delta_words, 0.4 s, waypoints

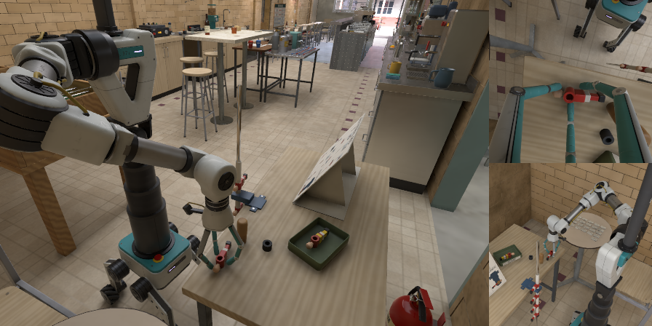R -58 641 543, 0 100 0, 68 0 73, 43, tips 0 -28 199, 24 14 200, -24 14 199. Base. Camera 661, 1 50 86, 100 -2 0

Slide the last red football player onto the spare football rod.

R right 0 close 27t500515501i487493500m512493501 B500500500
